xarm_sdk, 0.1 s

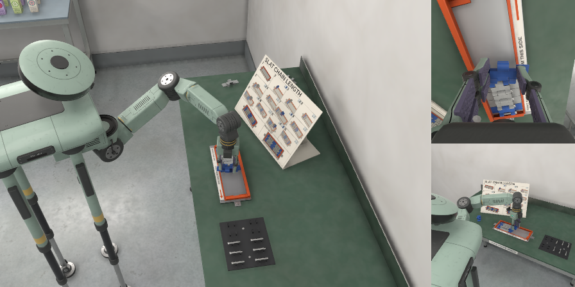R 633 -292 949, 0 1 -100, -87 50 1, 42. Base. Camera 70 -1339 2349, 30 61 -73, 90 -44 -1
arm.set_servo_cartesian([632.9, -292.1, 949.0, 179.6, 0.2, -119.8])
arm.set_gripper_position(297)
base.move(0.0, 0.0, 0.0)

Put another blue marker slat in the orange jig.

arm.set_servo_cartesian([642.1, -304.0, 946.1, 180.1, 0.2, -109.8])
arm.set_gripper_position(238)
